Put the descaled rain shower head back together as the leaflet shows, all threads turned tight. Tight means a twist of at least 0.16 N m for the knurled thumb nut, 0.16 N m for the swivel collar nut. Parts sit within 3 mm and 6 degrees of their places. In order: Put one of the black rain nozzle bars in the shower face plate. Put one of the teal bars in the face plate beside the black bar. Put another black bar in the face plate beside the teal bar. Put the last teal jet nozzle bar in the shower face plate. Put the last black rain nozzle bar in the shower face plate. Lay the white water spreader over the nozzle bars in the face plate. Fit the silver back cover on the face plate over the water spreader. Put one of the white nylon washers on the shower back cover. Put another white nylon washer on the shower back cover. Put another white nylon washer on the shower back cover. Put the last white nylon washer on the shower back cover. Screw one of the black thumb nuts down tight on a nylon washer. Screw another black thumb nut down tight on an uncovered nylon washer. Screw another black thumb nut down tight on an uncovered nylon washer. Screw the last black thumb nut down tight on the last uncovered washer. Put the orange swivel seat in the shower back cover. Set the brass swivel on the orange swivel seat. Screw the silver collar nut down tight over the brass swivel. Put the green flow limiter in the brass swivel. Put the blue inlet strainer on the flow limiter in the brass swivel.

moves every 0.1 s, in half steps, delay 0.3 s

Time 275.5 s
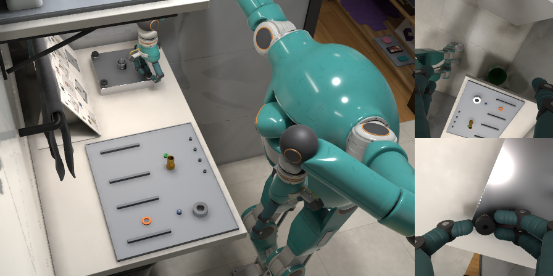C548 R473832619500600500424500565024t500479629i512520630m488520631e528740657 L557761432500600500423500436126t500575645i512426647m488426647e622731407

R501500502500388500500
R500500500500430500500
hold
R500500500500496500500
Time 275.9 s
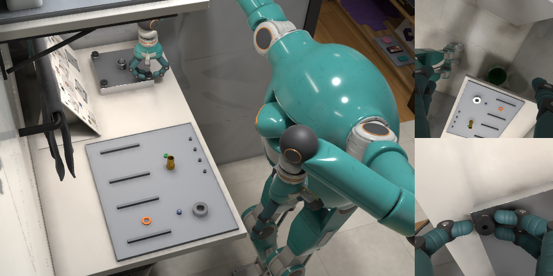C548 R473832619500600500401500483024t500479629i512520630m488520631e528739657 L557761432500600500423500436126t500575645i512426647m488426647e622731407

hold
hold
R500500500500502500500t500504500i500496500m500496500
R499500503500504500500t500505500m500495500
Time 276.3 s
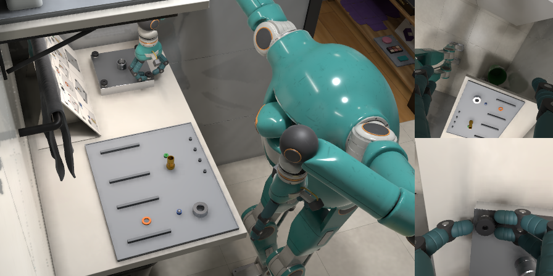C548 R473832619500600500412500453024t500479629i512520630m488520631e528739657 L557761432500600500423500436126t500575645i512426647m488426647e622731407

R499500503500506500500i500496500m500495500
R500500500500514500500t500503500i500496500m500495500
R501500497500552500500t500498500i500500501m500499500
R501500497500594500500t500501498i500499499m500498498
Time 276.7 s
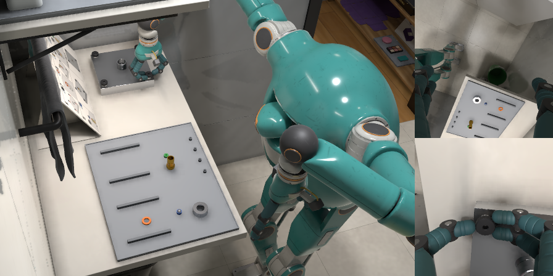C548 R473832619500600500411500455017t500482629i512517630m488516631e528739657 L557761432500600500423500436126t500575645i512426647m488426647e622731407

R501502497500614500500t500505497i500497498m500496497
R499502498500620500500t500507497i500494497m500494497
R500500500500620500500
R499500498500620500500t500506497i500494498m500493497
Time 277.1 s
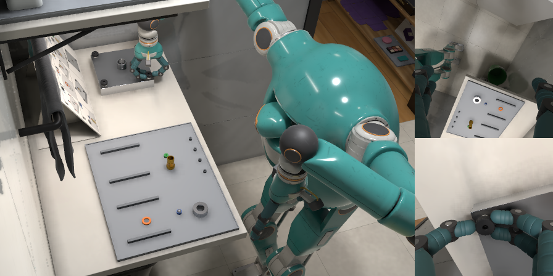C548 R473832619500600500400500501015t500483628i512516630m488515630e528739657 L557761432500600500423500436126t500575645i512426647m488426647e622731407

R497500499501620502500t500507497
R497500499501622502500
R498500501500620500500
R498500501500620500500m500493498
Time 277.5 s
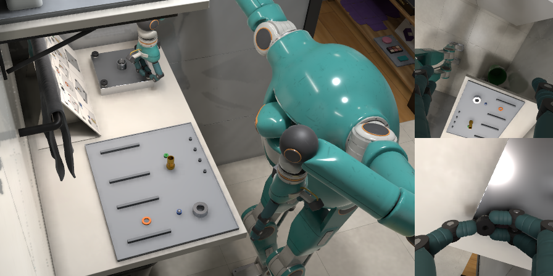C548 R473832619500600500438500578012t500484628i512514630m488513630e528740657 L557761432500600500423500436126t500575645i512426647m488426647e622731407

R498500501500620500500
R498500501500620500500
R498500501500620500500
R498500501503620501500
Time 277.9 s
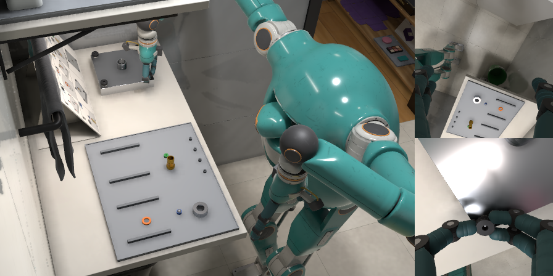C548 R473832619500600500522500598012t500484628i512514630m488513630e528740657 L557761432500600500423500436126t500575645i512426647m488426647e622731407

R499500503503620501500
R499500503500622500500
R499500503500622500500
R499502503500622500500
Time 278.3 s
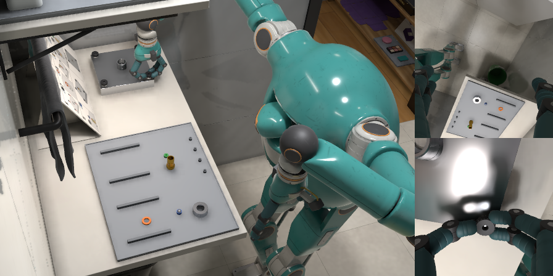C548 R472832619500600500589500545012t500484628i512514630m488513630e527740657 L557761432500600500423500436126t500575645i512426647m488426647e622731407

R501502502501620502500
R501500502501620502500
R501500502500620500500
R501502502500620500500
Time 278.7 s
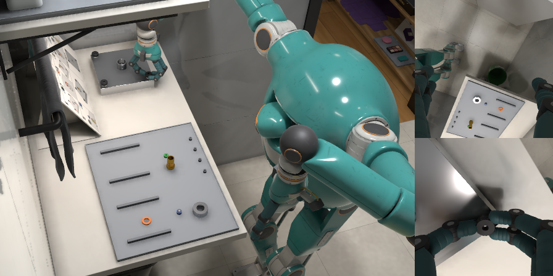C548 R472832619500600500586500449012t500485628i512514630m488513631e528740657 L557761432500600500423500436126t500575645i512426647m488426647e622731407

R501502502500620500500
R503500501500622500500
R503500501500620500500
R503502501500612500500
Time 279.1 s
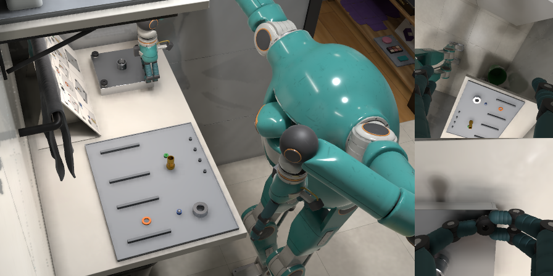C548 R473832619500600500514500401012t500485628i512514630m488513631e528739657 L557761432500600500423500436126t500575645i512426647m488426647e622731407

R502502499500572500500
R500500500502526499500
hold
R500502500500500500500
